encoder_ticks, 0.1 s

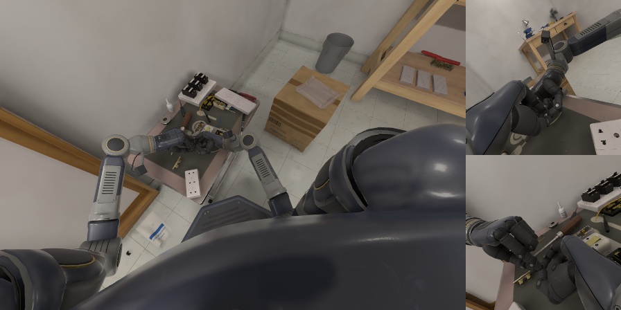R joints 52 -5 -56 95 61 -59 -1, 421 41 521, -16 89 -42, 98 17 0, 0, tips 17 39 107, 20 51 108, 6 44 66, -10 42 59, -22 40 54. L joints 58 28 -71 92 87 -74 -62, 417 45 543, -3 -48 -88, -21 86 -47, 0, tips 15 -39 124, 17 -54 126, 6 -43 70, -10 -40 63, -21 -39 57. Torso joints 243. Camera 91 -19 1083, 42 -14 -90, -31 -95 0
2640,1987,1406,3127,2747,1377,2035,0,17,39,107,20,51,108,6,44,66,-10,42,59,-22,40,54,2708,2369,1238,3099,3042,1202,1340,0,15,-39,124,17,-54,126,6,-43,70,-10,-40,63,-21,-39,57,243

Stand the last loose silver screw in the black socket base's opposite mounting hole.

2640,1988,1407,3128,2747,1375,2037,0,18,43,104,20,47,106,6,45,65,-11,42,58,-21,41,52,2723,2359,1235,3088,3063,1199,1311,0,16,-44,122,18,-45,124,7,-43,68,-10,-41,60,-21,-40,55,243
